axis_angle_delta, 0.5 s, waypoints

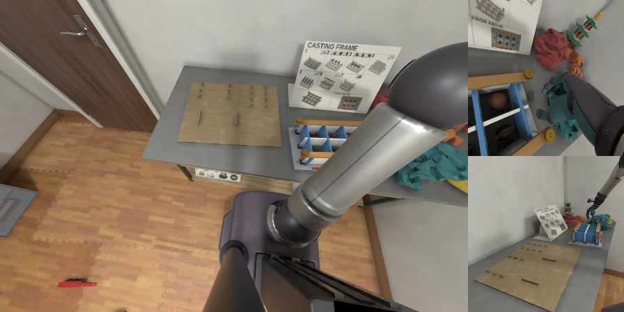R 447 -398 141, -1 1 -100, 75 -66 -2, 36, tips 15 21 125, 24 72 126, 6 73 125, -10 41 66, -22 39 60. Base. Camera 3 161 671, 44 6 -90, 14 -99 0

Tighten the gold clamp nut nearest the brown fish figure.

position: -4.4 -0.5 0.3; rotation: 0.00 -0.02 1.00 43.9; gripper: 3.7; thumb: 0.0 0.0 0.0; index: -0.1 0.1 0.0; middle: 0.0 0.0 0.1; ring: 0.0 0.0 0.0; little: 0.0 0.0 0.0
base: 0.0 0.0 0.0
